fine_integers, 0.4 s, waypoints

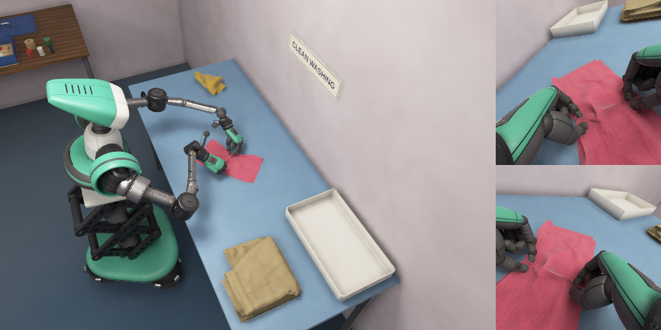R 539 -102 813, 28 22 -94, 62 -79 0, 0, tips 17 37 123, 16 56 124, 7 43 72, -10 41 64, -21 39 58. L 628 -34 813, -27 -21 -94, -62 78 1, 0, tips 18 -37 123, 16 -60 124, 7 -44 70, -10 -41 62, -21 -40 56. Base. Camera 124 -1248 2320, 28 57 -77, 91 -42 2
53851,-10158,81304,-28196,-9744,-5104,0,1745,3681,12288,1644,5599,12371,670,4328,7204,-957,4078,6378,-2099,3948,5798,62827,-3391,81334,9268,-26459,1558,8,1758,-3659,12334,1607,-5972,12409,656,-4361,6958,-991,-4061,6191,-2129,-3981,5614,0,0,0

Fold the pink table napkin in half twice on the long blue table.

53844,-10256,80924,-27853,-9676,-4690,533,1547,3242,12435,1545,6130,12541,620,4327,7359,-955,4028,6573,-2078,3949,5870,62772,-3343,80477,9192,-26464,1438,548,1484,-3286,12446,1544,-6287,12506,654,-4370,7072,-988,-4063,6365,-2078,-3968,5698,-5,42,3
